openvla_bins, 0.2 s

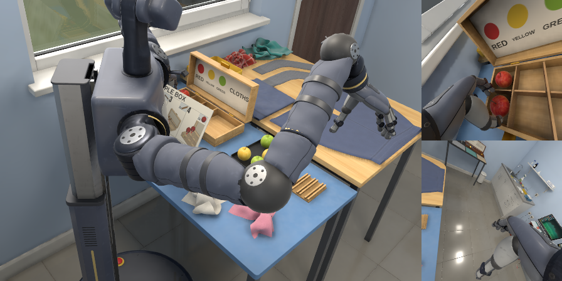R 343 -28 952, -7 80 60, 99 0 11, 96, tips 15 -12 123, 21 106 124, 4 106 125, -13 107 122, -28 104 102. L -186 -215 1913, -7 79 61, -20 59 -79, 56, tips 15 -11 124, 24 -82 125, 6 -81 126, -10 -41 61, -22 -40 55. Base. Camera 1061, 7 -80 -60

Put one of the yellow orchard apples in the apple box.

128 128 128 128 128 128 255 128 128 128 128 128 128 128 128 128 128 128 128 128 128 128 130 117 119 128 128 128 144 128 128 128 128 128 128 128 128 128 128 128 129 128 128 130 128 128 128
